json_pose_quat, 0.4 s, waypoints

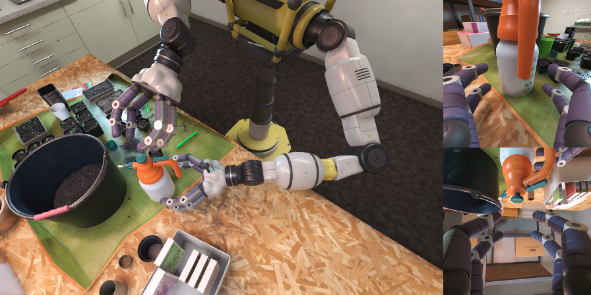R 896 271 359, 78 29 -55, -36 93 -1, 78, tips 29 -52 235, 29 52 234, -29 52 234, -29 -52 235. L 872 313 73, 78 -59 -19, -60 -80 0, 151, tips 29 91 235, 29 -86 235, -29 -86 235, -29 85 235. Camera 925 783 896, -32 -48 -82, -79 62 -5
{"right": {"position": [0.896, 0.271, 0.359], "rotation": [0.468, -0.161, 0.865, 0.083], "gripper": 0.078, "thumb": [0.029, -0.052, 0.235], "index": [0.029, 0.052, 0.234], "middle": [-0.029, 0.052, 0.234], "ring": [-0.029, -0.052, 0.235]}, "left": {"position": [0.872, 0.313, 0.073], "rotation": [0.203, 0.731, -0.246, 0.604], "gripper": 0.151, "thumb": [0.029, 0.091, 0.235], "index": [0.029, -0.086, 0.235], "middle": [-0.029, -0.086, 0.235], "ring": [-0.029, 0.085, 0.235]}}

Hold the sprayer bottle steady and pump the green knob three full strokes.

{"right": {"position": [0.910, 0.277, 0.346], "rotation": [0.470, -0.161, 0.864, 0.084], "index": [0.029, 0.051, 0.235], "middle": [-0.029, 0.051, 0.235]}, "left": {"position": [0.915, 0.284, 0.063], "rotation": [0.200, 0.732, -0.243, 0.604], "gripper": 0.122, "thumb": [0.029, 0.078, 0.235], "index": [0.029, -0.067, 0.235], "middle": [-0.029, -0.067, 0.235], "ring": [-0.029, 0.066, 0.235]}}
